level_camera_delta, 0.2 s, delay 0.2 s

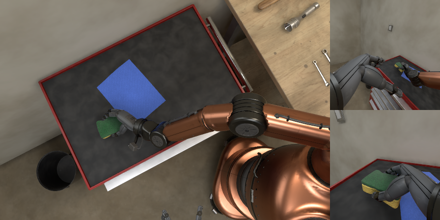R -215 1053 101, -75 61 -27, -45 -16 88, 52, tips 12 7 104, 18 71 105, 3 71 105, -11 67 102. L 35 845 -156, -12 48 87, 99 2 13, 81, tips 13 10 103, 18 -89 104, 3 -89 105, -11 -90 102. Camera 1103, -2 99 15, 100 2 0

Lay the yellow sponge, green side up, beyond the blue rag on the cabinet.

R488530478500497500485t500505500i500497500m500499500r500499500 L500500500
